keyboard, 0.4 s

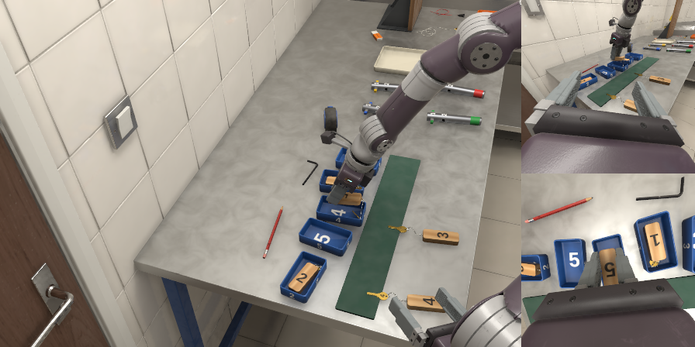R 101 920 952, -38 91 16, 39 0 92, 29. L 214 848 582, -38 7 92, 90 28 34, 94. Camera 993, -6 66 75, 100 9 0

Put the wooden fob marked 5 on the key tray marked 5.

R> a8 r65 s3 i1 j3 x11
